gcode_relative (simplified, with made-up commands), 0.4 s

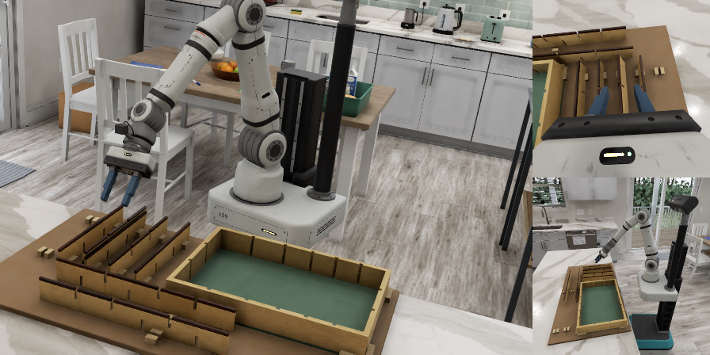R 569 -101 158, 66 14 -74, 20 -98 0, 46. Base. Camera 1666 880 835, -82 -44 -38, -50 86 11

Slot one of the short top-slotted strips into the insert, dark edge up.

G91 G1 X0.3 Y-5.0 Z-10.8 A0.2 B-0.4 C0.1 S45.6
